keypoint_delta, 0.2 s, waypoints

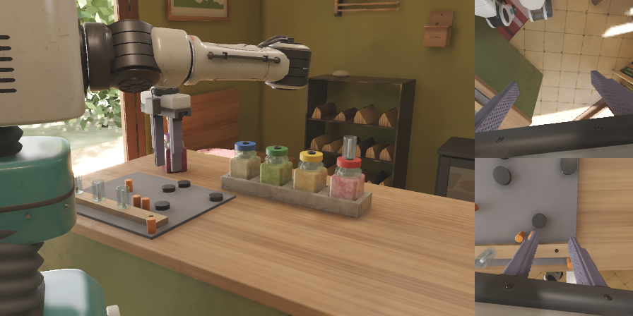R -164 305 1055, 0 100 -1, 71 -1 -70, 52. L -668 150 840, 0 100 0, -94 0 -34, 128. Base. Camera 439, 0 27 96, 100 0 0

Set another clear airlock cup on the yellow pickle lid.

R451511494497499500502501505 L500500500500500500500499500 B500500500
